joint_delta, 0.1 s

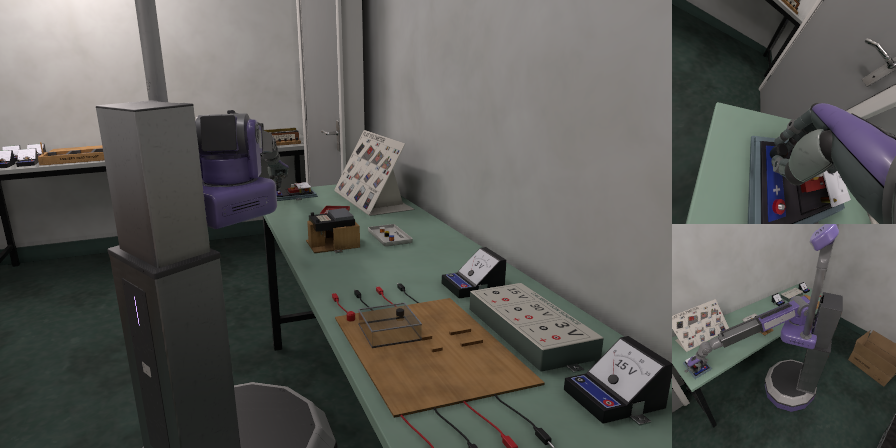R joints -44 79 259 -12 -44 20, 661 568 46, -2 -1 -100, 87 49 -2, 13, tips 14 34 122, 24 62 123, 6 62 123, -8 29 64, -17 31 57. Torso joints 696. Base. Camera -777 -1274 606, 67 68 -31, 71 -71 -4

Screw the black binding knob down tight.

R463502516319397845487t503513496i499495499m500493497r500500499l501500501 B500500500
